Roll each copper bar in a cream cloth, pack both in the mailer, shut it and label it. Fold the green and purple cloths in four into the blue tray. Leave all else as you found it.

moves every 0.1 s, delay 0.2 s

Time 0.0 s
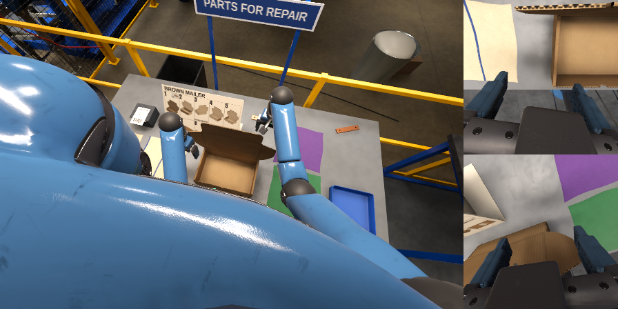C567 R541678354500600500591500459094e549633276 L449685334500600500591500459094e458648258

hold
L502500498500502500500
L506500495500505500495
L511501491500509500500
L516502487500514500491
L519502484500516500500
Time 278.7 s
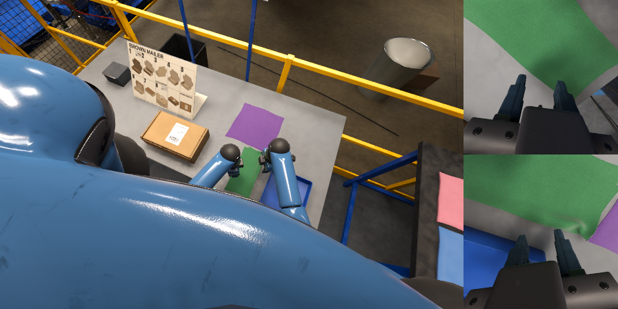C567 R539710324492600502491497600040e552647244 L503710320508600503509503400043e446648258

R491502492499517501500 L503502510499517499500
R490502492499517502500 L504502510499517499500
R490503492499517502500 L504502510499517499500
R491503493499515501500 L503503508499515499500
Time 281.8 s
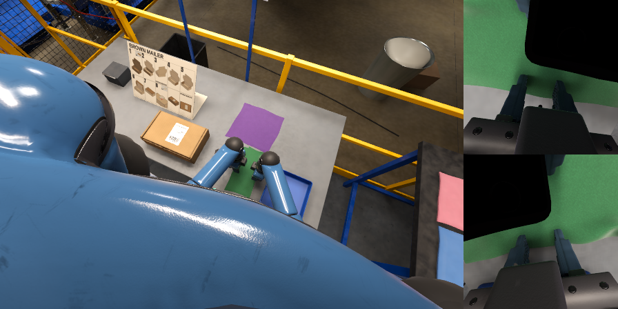C567 R531722319489599505542500591040e552648239 L509722329511599495458500409040e455649268

R500506499 L500503500
R500505499 L500504500
R500505499500500501492 L500504500500500500490
L500504500500500500490
R499505499500500500492 L500504500500500500490
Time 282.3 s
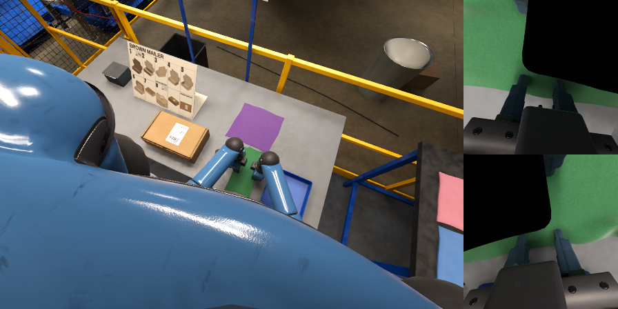C567 R531722319489599506542499591040e552648239 L509722329511599496458500409040e456649269

hold
R500506500
L500503500499500499504
R500505499500500501495 L500503500499500499497
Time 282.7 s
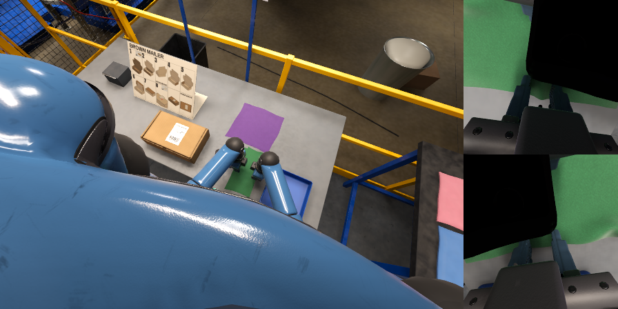C567 R530722319490599506542499591032e552648239 L509722329510599496458500409030e456649269

L500504501
L500504500500500500500
hold
R500506499499500500492 L500503500500500500492
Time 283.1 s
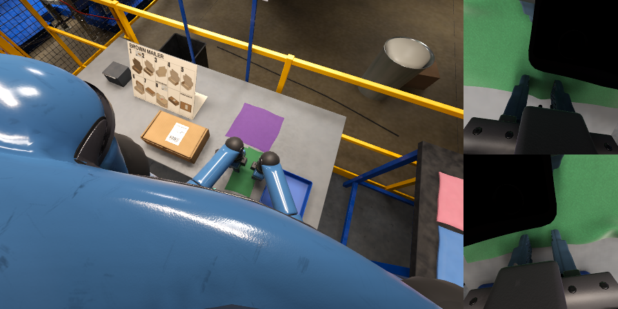C567 R530722319489599506542499591028e552648239 L509722329511599495458500409029e456649269

hold
hold
L500504500
R500500501500500500500 L500500501
hold
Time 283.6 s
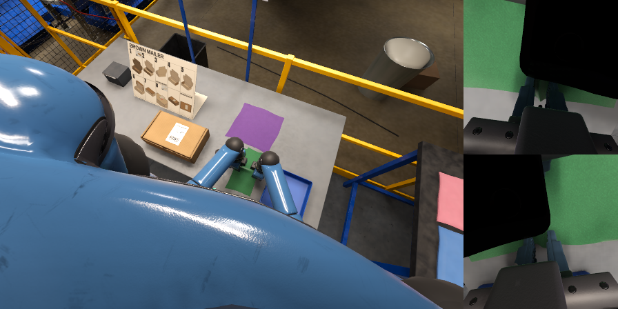C567 R531722319489599506542499591020e552648239 L509722329511599496458500409020e456649269

R500501501500500500503 L501501501500500500503
hold
hold
hold
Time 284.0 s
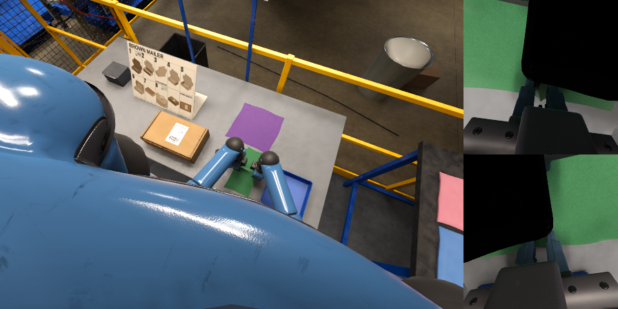C567 R530722319490599506542499591020e552648239 L509721328510599495458500409020e455649268

hold
hold
R500501500500500500496 L500501500500500500495
R500505500 L500503500
R500507500 L500505500
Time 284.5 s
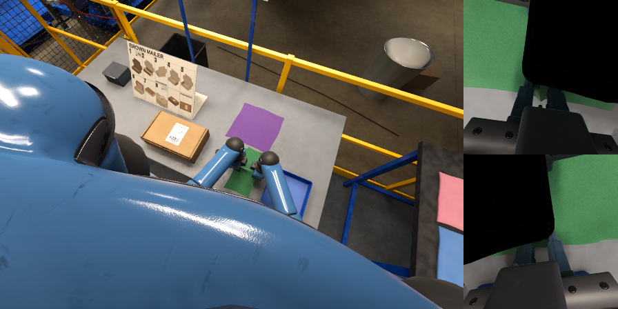C567 R530722319490599506542499591023e552648239 L509722329510599496458500409023e456649269

R500508500
R500507499499500501500
hold
L500505500
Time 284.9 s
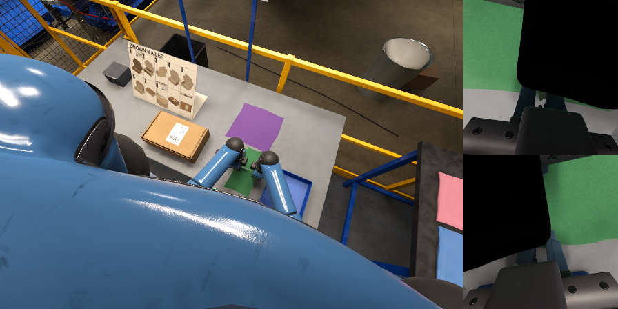C567 R531722320490599506542498591019e552648240 L510722329510599496458501409018e456649270

L500505500499500500504
R500506499500500500495 L500505500499500500496
L500504500
R500507499499500501500
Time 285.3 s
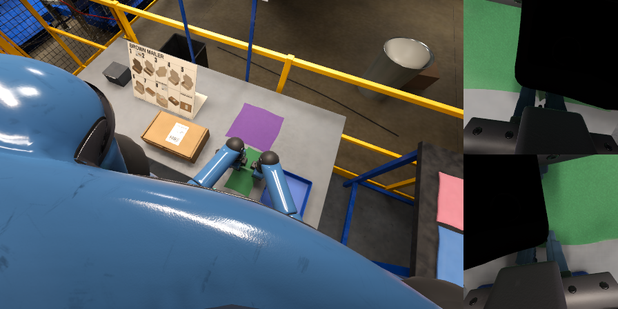C567 R531722320490599506542499591019e552648240 L510722329510599496458500409018e456649270

hold
hold
R500506498
R500506498499500500496 L500504500500500499495
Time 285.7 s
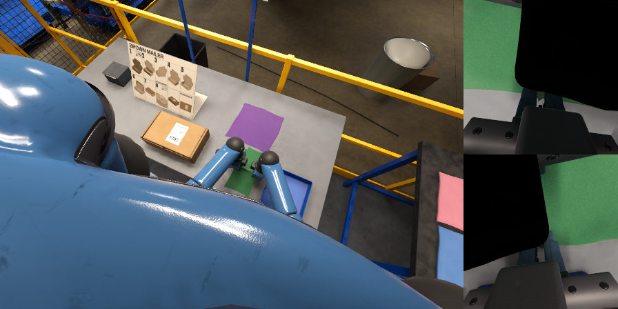C567 R531722320490599506542498591015e552648240 L509722329510599495458500409015e456649269

hold
R500507498499500501496 L500504500500500500497
hold
R500507498499500501497 L500504501499500500497
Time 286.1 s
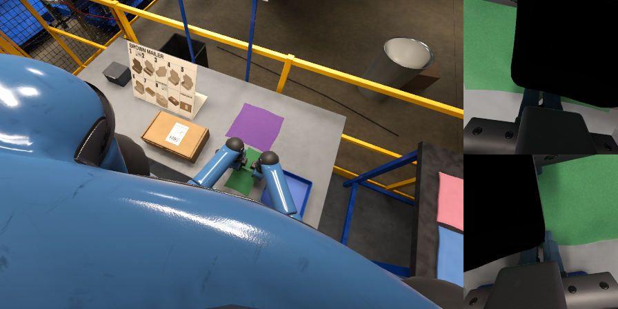C567 R531722320490599506542498591008e552648240 L509722329511599496458501409007e456649269

hold
hold
L500505501
hold
L500505501500500500490
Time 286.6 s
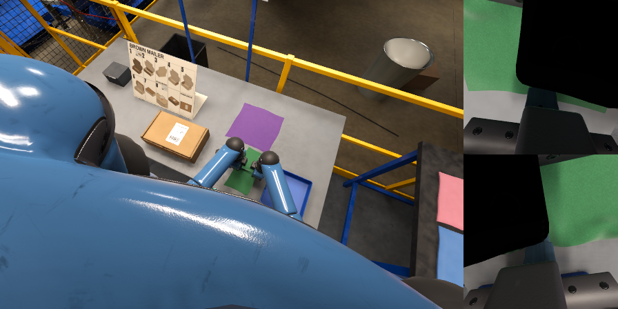C567 R530722320489599506542499591002e552648240 L509722329510599495458500409002e456649270

hold
hold
hold
hold
hold
hold
hold
hold
hold
hold
hold
hold
hold
hold
hold
hold
L500506501
hold
L500505501
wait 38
R500507500500500500508
R501506500
R501505499
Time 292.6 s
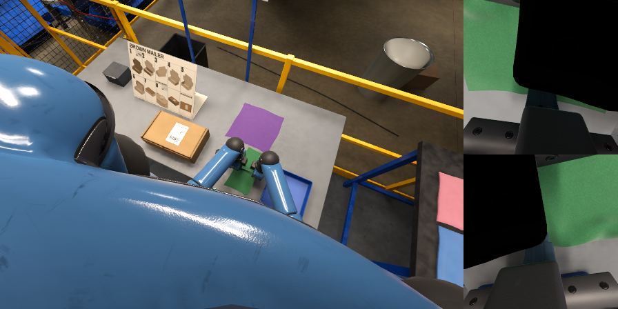C567 R530722320489599506542499591002e552648240 L509722329510599496458500409002e456649270

R501504499
R500504499499500500511
hold
R500504499499500501511
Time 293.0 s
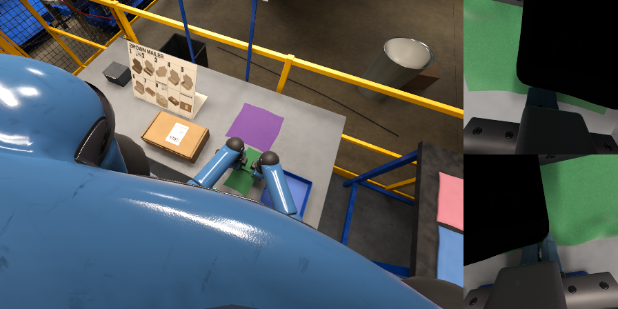C567 R531722320490599507542498591009e552648239 L509722329510599495458500409002e456649269

hold
R500504499500500500506
hold
hold
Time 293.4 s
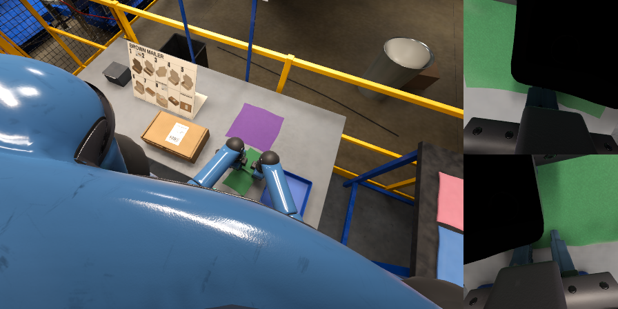C567 R531722320489599506542499591030e552648240 L509722329510599496458500409002e456649269

R500503499
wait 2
R501498499 L500504501
R502492498 L500502501
R502485500 L500501500
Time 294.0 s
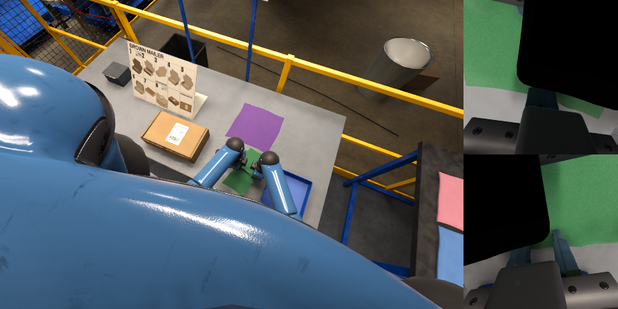C567 R531722320490599506542499591035e552648239 L509722329510599495458500409002e456649269

R504481499500499500500 L500499500
R506483498500494499500
R507487497500488499500 L500499500
R510490496500484499500 L501499500500501500500
